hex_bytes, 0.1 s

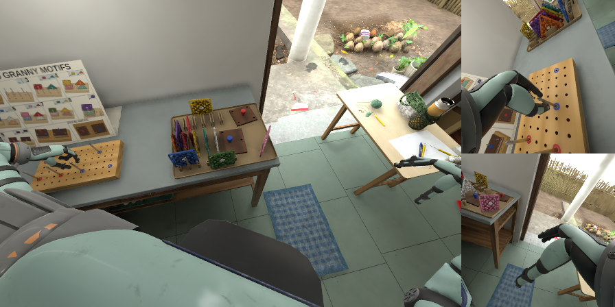R 450 442 177, -42 91 0, 0 0 100, 81, tips 13 -10 103, 18 89 104, 3 90 105. L -571 532 293, -1 100 -1, -67 -1 -75, 7, tips 13 -25 105, 13 -54 105, 6 -36 61. Base. Head 20 54. Camera 617, -2 85 52, 100 3 0

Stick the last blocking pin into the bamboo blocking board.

80080080080080080000080080080080080080080080080080E8027B6800800800ED5800800800800800800800800800800800800800800
